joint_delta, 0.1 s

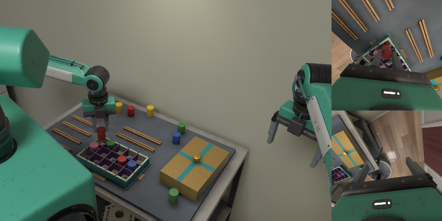R joints 102 46 -86 86 -83 103 -139, 646 -301 316, 0 0 -100, 0 -100 0, 110. L joints 92 65 -102 121 85 -81 -66, 480 313 113, 0 0 -100, 85 -53 0, 30. Torso joints 619. Base. Camera -39 -472 858, 61 55 -58, 70 -72 5

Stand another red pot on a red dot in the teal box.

L477494480488472532499490 B500500500
